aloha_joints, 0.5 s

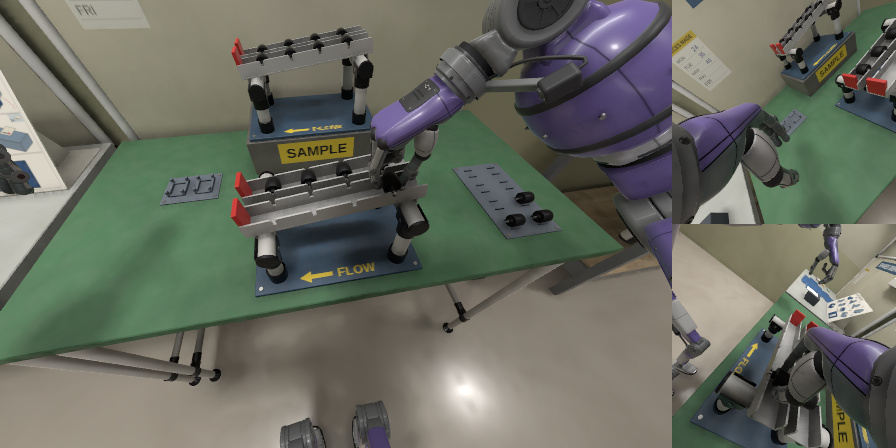R joints 88 55 -38 116 105 -89 -31, 417 -153 1038, 2 0 -100, 3 100 0, 13, tips 15 27 124, 15 65 125, 7 44 63, -10 42 56. L joints 152 93 -96 125 94 -78 18, 409 330 1097, 0 0 -100, -96 29 0, 46, tips 15 -16 124, 24 -77 125, 7 -77 126, -10 -40 66. Torso joints 404. Base. Head -11 52. Camera 169 -15 1277, 60 -12 -79, -20 -98 0
[2.648, 1.617, -1.674, 2.184, 1.642, -1.355, 0.311, 0.47, 0.015, -0.016, 0.124, 0.024, -0.077, 0.125, 0.007, -0.077, 0.126, -0.010, -0.040, 0.066, 1.534, 0.957, -0.660, 2.028, 1.839, -1.552, -0.546, 0.13, 0.015, 0.027, 0.124, 0.015, 0.065, 0.125, 0.007, 0.044, 0.063, -0.010, 0.042, 0.056, 0.404, 0.000, 0.000, 0.000, -0.199, 0.913]

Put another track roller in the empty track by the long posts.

[2.648, 1.617, -1.674, 2.184, 1.642, -1.355, 0.311, 0.48, 0.015, -0.017, 0.124, 0.024, -0.076, 0.125, 0.007, -0.076, 0.125, -0.010, -0.040, 0.066, 1.513, 0.962, -0.663, 2.035, 1.827, -1.537, -0.556, 0.13, 0.015, 0.027, 0.124, 0.015, 0.066, 0.125, 0.007, 0.045, 0.063, -0.010, 0.042, 0.056, 0.404, 0.000, 0.000, 0.000, -0.201, 0.913]
